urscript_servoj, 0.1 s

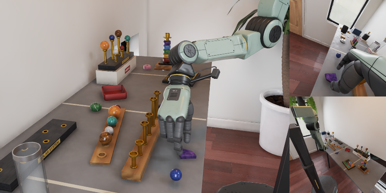R joints -37 11 79 31 -64 -39, 423 411 43, -16 6 -99, 31 95 1, 28, tips 19 23 149, 20 89 150, 8 52 90, -13 48 80. Torso joints 835. Base. Camera 431 1057 452, 14 -91 -38, -99 -16 0
servoj([-0.6500, 0.1851, 1.3714, 0.5369, -1.1213, -0.6835])
rq_move(192)
set_thumb([0.019, 0.023, 0.149])
set_index([0.020, 0.089, 0.150])
set_middle([0.008, 0.052, 0.090])
set_ring([-0.013, 0.048, 0.080])
set_torso([0.835])
set_base([0.000, 0.000, 0.0000])

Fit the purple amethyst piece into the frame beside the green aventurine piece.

servoj([-0.6500, 0.1879, 1.3438, 0.5435, -1.0993, -0.6967])
rq_move(193)
set_base([0.000, 0.000, -0.0001])
